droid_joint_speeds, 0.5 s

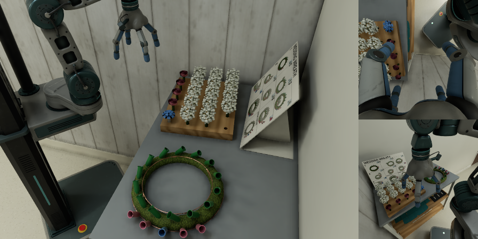R joints 66 -62 -18 106 -29 90 -65, 364 -133 280, 3 0 -100, 0 100 0, 153, tips 0 -85 158, 86 0 158, 0 86 158, -86 0 158. Torso joints 583. Base. Camera -18 -1117 796, 38 66 -65, 86 -51 -2

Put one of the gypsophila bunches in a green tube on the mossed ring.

[-0.16, 0.90, -0.71, 0.49, -0.28, -0.34, -0.45, 0.31, 0.000, 0.038, -0.001, -0.033, 0.000, 0.000, 0.000, -0.033, 0.000, 0.033, 0.000, 0.000, 0.000, 0.000, 0.000, 0.000]
